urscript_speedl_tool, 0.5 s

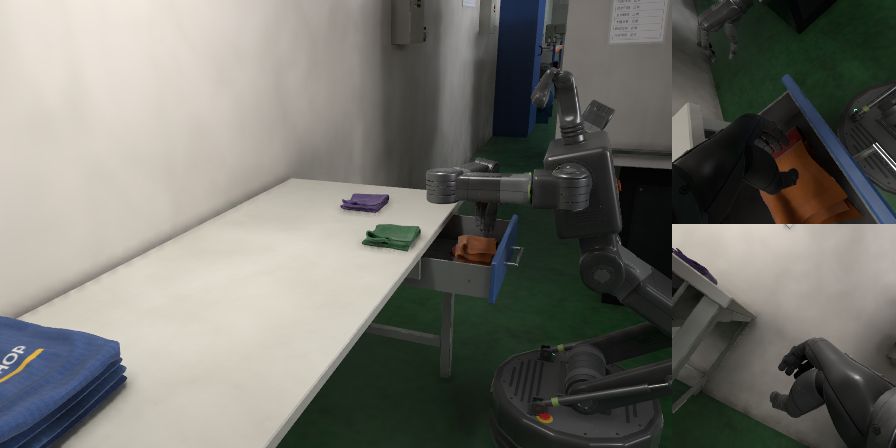R 608 666 2139, -65 71 27, -65 -71 29, 34, tips 15 22 124, 21 72 126, 4 72 125, -12 71 122, -27 74 109. L 504 667 1796, -12 95 -28, -39 -31 -87, 37, tips 15 -21 124, 21 -73 125, 4 -72 126, -12 -73 122, -27 -75 109. Base. Camera 1405, -1 33 94, 100 3 0

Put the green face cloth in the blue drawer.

speedl(in_tool([0.000, 0.000, 0.000, 0.00, 0.00, 0.00]), a=5) # right
rq_move(163) # right
set_thumb([0.000, 0.000, 0.000]) # right
set_index([0.000, 0.000, 0.000]) # right
set_middle([0.000, 0.000, 0.000]) # right
set_ring([0.000, 0.000, 0.000]) # right
set_little([0.000, 0.000, 0.000]) # right
speedl(in_tool([0.000, 0.039, 0.043, -0.03, 0.01, 0.00]), a=5) # left
rq_move(158) # left
set_thumb([0.000, 0.000, 0.000]) # left
set_index([0.000, 0.000, 0.000]) # left
set_middle([0.000, 0.000, 0.000]) # left
set_ring([0.000, 0.000, 0.000]) # left
set_little([0.000, 0.000, 0.000]) # left
set_base([0.000, 0.000, 0.000])
